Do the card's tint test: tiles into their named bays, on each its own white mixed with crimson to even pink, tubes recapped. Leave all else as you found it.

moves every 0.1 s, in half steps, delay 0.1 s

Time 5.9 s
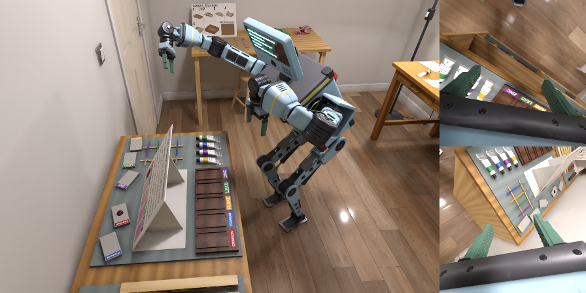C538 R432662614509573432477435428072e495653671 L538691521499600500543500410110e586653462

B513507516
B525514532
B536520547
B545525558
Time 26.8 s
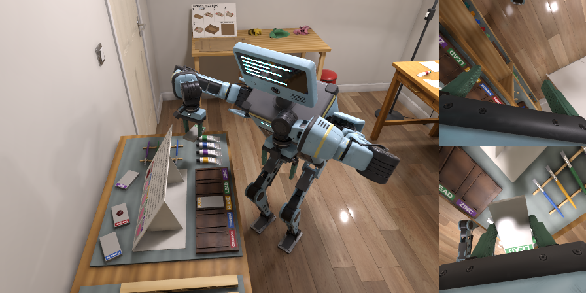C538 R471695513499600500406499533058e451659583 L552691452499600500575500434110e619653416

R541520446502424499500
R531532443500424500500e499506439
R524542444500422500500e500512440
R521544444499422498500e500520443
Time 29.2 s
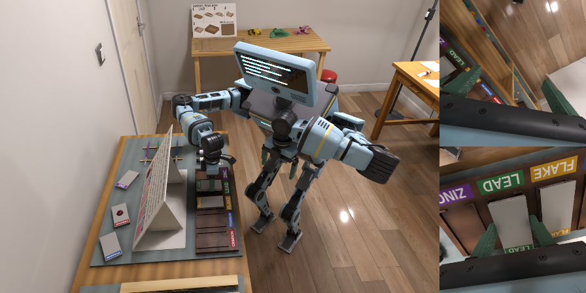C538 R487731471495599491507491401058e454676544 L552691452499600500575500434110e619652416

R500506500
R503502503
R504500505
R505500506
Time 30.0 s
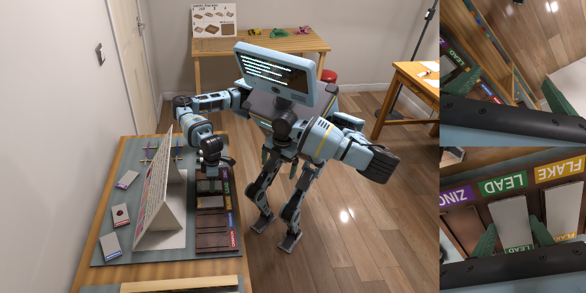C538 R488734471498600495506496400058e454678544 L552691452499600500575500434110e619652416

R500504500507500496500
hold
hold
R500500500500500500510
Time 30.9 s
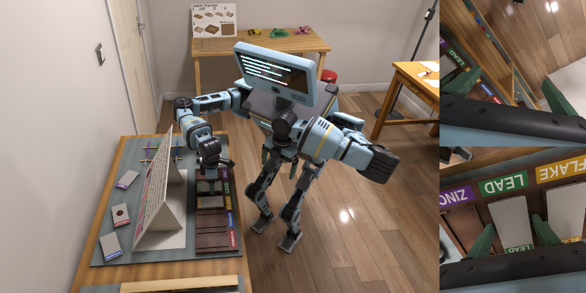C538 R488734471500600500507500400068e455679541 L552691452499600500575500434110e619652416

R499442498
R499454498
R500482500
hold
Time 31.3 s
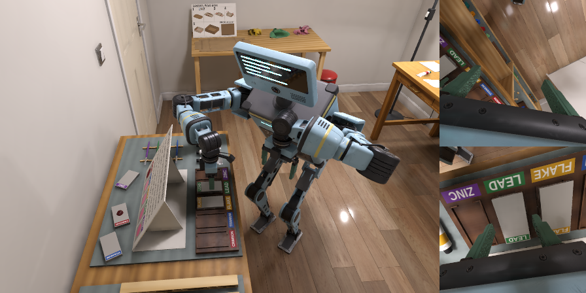C538 R488726471500600500507500400068e456675541 L552691452499600500575500434110e619652416

hold
hold
B501499500
B503497500
B506496500
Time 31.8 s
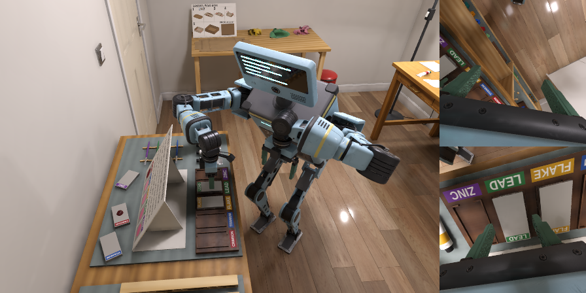C538 R488726471500600500507500400068e455675541 L552691452499600500575500434110e619652416

B507496500
B505496501
hold
hold
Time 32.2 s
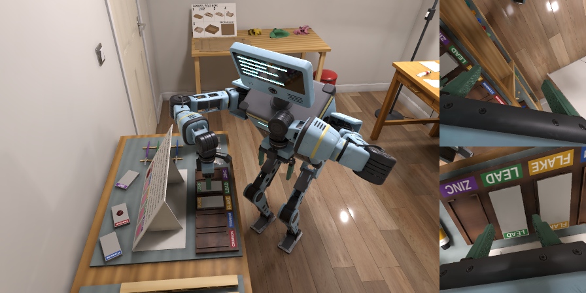C538 R484726470500600500507500400068e452675541 L548691451499600500575500434110e616652416

B501500500
B502499500
B503498500
B503498500
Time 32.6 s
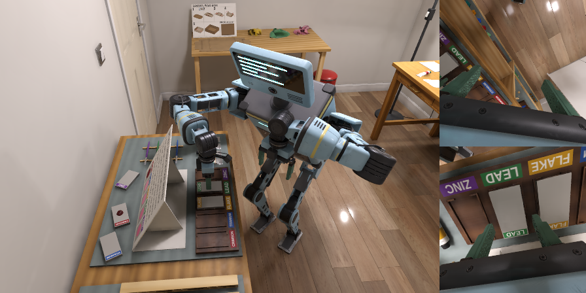C538 R484726470500600500507500400068e452675540 L548691451499600500575501434110e616652416

B503498500
B504497500
B504497500
B504497500
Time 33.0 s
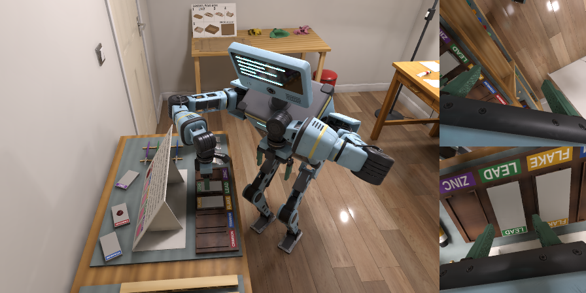C538 R482726470500600500507500400068e450675540 L546691451499600500575501434110e613652415

B504497500
B504498500
B503498500
B503498501
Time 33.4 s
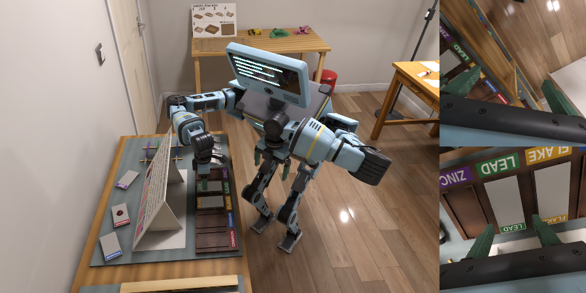C538 R480726469500600500507500400068e448675539 L544691450499600500575500434110e611652414

hold
B501499500
hold
hold
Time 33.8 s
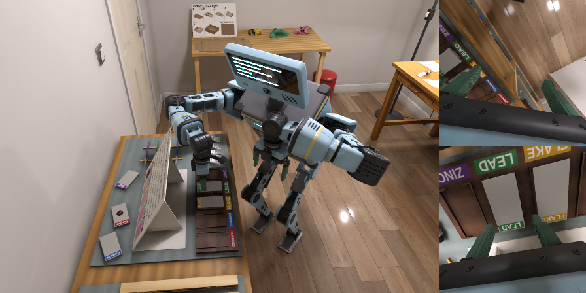C538 R480726469500600500507500400068e447675539 L544691450499600500575500434110e611652414

hold
hold
R499482511500516500504
R499460524500536500500
R498436538500556500500
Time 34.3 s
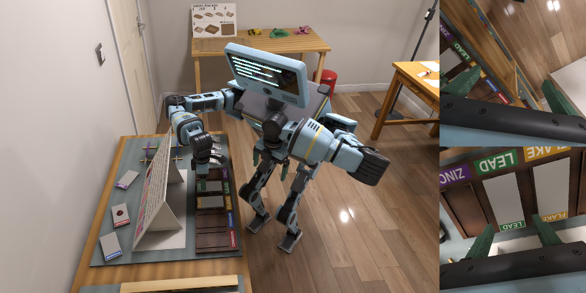C538 R479724470500600500502500400072e447674540 L543691450499600500575500434110e611652414

R495420548500570500500
R496412552500576500500e494448546
R496412552500578500500e498446545
R496414552502578499500e501448546
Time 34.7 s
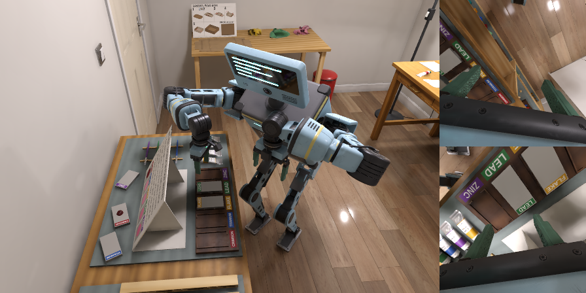C538 R479708479500600500455500411072e445665548 L543691450499600500575500434110e611652414

R496416552502578499500e504450546
R491426552500578500500
R483442552501580502500
R472468551502578499500
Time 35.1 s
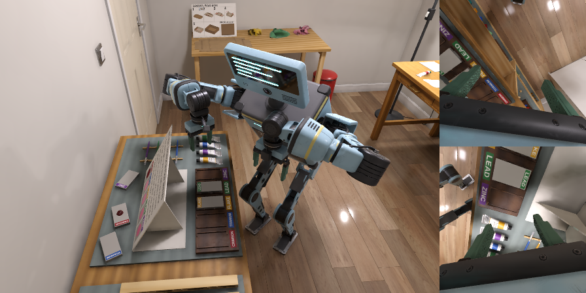C538 R478690491500600500413500451072e446655559 L543691450499600500575501434110e611653414

R463490553502578499500
R459500554500578500500e495500566
R456500554501580502500e498500567
R446500557500578500500e499508571
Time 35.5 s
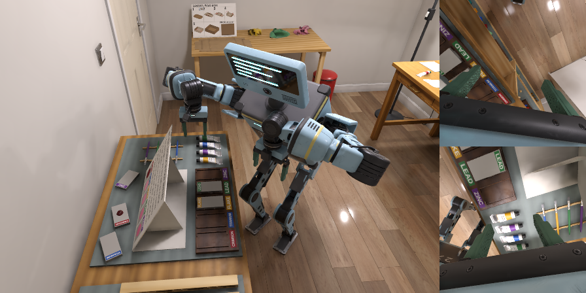C538 R470686503500600500400500508072e445653572 L543691450499600500575501434110e611652414

R434500562500578500500e500516575
R425500566500578500500
R424500565500578500500e498536564
R426500555501578502500
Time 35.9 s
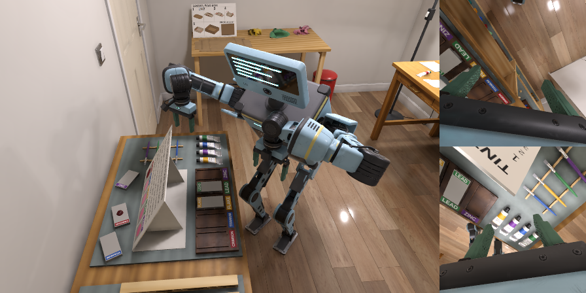C538 R457686516501600500422501562072e444656588 L543691450499600500575500434110e611653414

R431500539501576502500
R437500515501576502500
R442500496500578500500
R446500485500578500500
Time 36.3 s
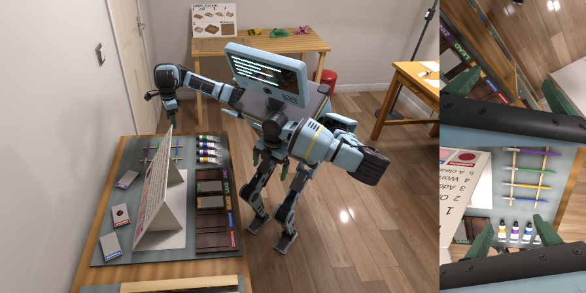C538 R442686525500600500470500595072e444661596 L543691450499600500575500434110e611652414

R448500483501578502500
R446500485501578502500e500486482
R446502485500576500500
R447510479498578501500
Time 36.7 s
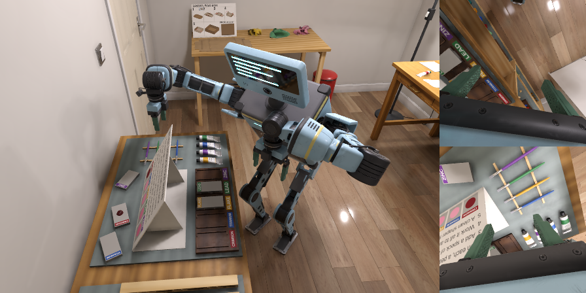C538 R430686522500600501528499596072e444660592 L543691450499600500575500434110e611652414

R445524470498578501500
R442548457500576500500
R440572443500576500500
R438586434501576502500e492514434
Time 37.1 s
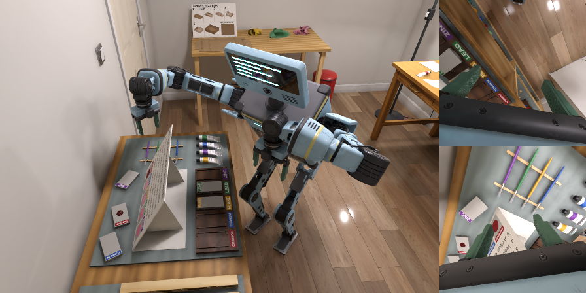C538 R416693514501600500581499559072e442661581 L543691450499600500575500434110e611652414

R437588433501578502500e495518424
R437588433498578501500e497518414
R438590434498576501500
R445582439500568503500
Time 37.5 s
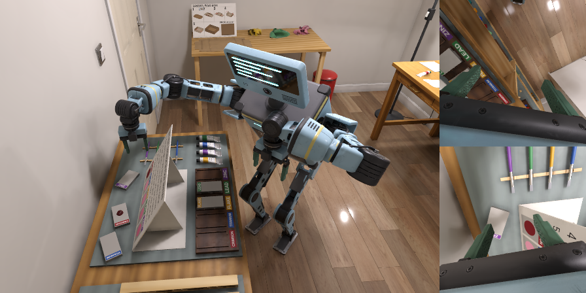C538 R404710501501600500599499511072e441664567 L543691450499600500575500434110e611653414

R453578446500560500500
R466562461500542500500
R479544478498524501500
R492522491498510501500
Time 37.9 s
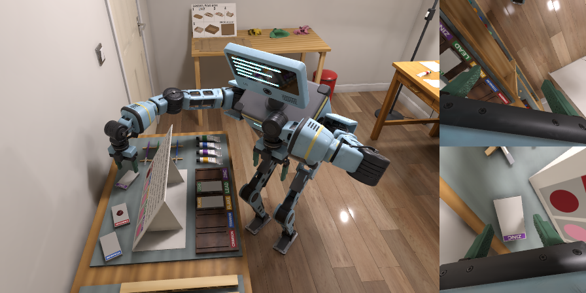C538 R393726490501600501595499467072e444672548 L543691450499600500575500434110e611653414

R497508497
hold
hold
R501510502
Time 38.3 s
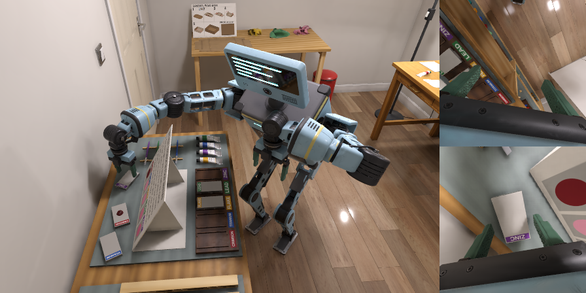C538 R392729489500600500593500463072e444674546 L543691450499600500575500434110e611653414

R501522504
R501532507
R499534506
R500526503
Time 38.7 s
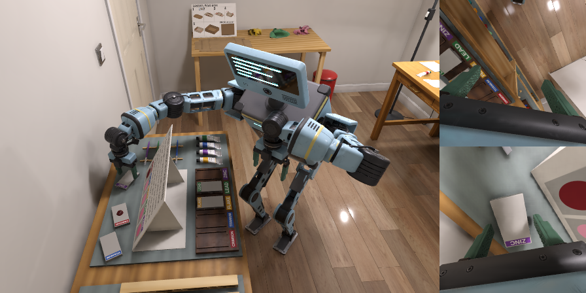C538 R392734490500600500593500463072e443677547 L543691450499600500575500434110e611653414

R500516500
hold
hold
R500500500500500500495
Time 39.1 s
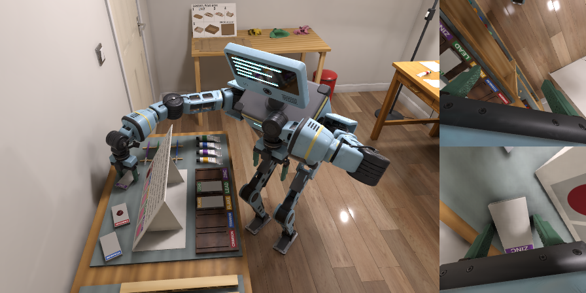C538 R392737490500600500593500463072e443678547 L543691450499600500575500434110e611653414

hold
R500500500500500500495
hold
R500500500500500500495
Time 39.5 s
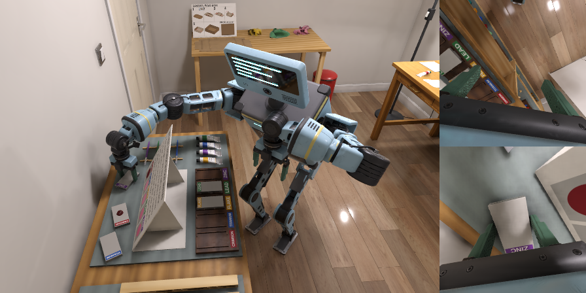C538 R392737490500600500593500463063e443678547 L543691450499600500575500434110e611653414

hold
R500500500500500500495
hold
R500500500500500500495
